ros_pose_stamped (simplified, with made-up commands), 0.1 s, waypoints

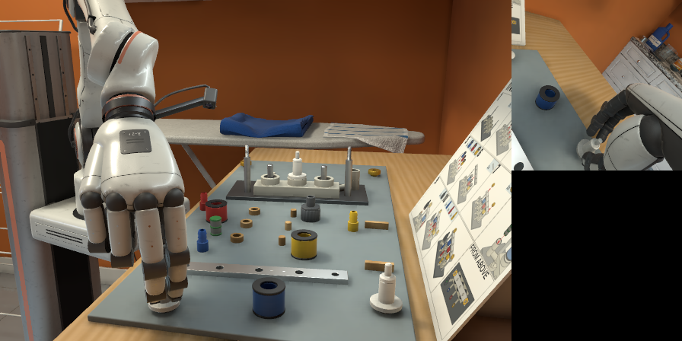R 601 -405 51, 3 -2 -100, 72 -69 4, 26, tips 21 43 177, 33 90 178, 9 90 178, -14 57 93, -31 56 85. Base. Camera 957 -792 320, -48 84 -26, 87 50 -1
pose: {position: {x: 0.6007, y: -0.4051, z: 0.0509}, orientation: {x: 0.920, y: 0.391, z: 0.009, w: 0.016}}
gripper: {position: 0.0259}
thumb: {thumb_x: 0.0212, thumb_y: 0.0428, thumb_z: 0.1766}
index: {index_x: 0.0334, index_y: 0.0899, index_z: 0.1783}
middle: {middle_x: 0.0093, middle_y: 0.0901, middle_z: 0.1778}
ring: {ring_x: -0.0142, ring_y: 0.0573, ring_z: 0.0935}
little: {little_x: -0.0305, little_y: 0.0558, little_z: 0.0847}
base: {forward: 0.0000, left: 0.0000, turn_left: 0.000}

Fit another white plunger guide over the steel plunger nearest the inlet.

pose: {position: {x: 0.6012, y: -0.4056, z: 0.0515}, orientation: {x: 0.920, y: 0.391, z: 0.009, w: 0.019}}
gripper: {position: 0.0246}
thumb: {thumb_x: 0.0213, thumb_y: 0.0452, thumb_z: 0.1766}
index: {index_x: 0.0334, index_y: 0.0869, index_z: 0.1783}
middle: {middle_x: 0.0093, middle_y: 0.0876, middle_z: 0.1778}
ring: {ring_x: -0.0143, ring_y: 0.0573, ring_z: 0.0935}
little: {little_x: -0.0297, little_y: 0.0559, little_z: 0.0842}
base: {forward: 0.0002, left: 0.0004, turn_left: 0.000}
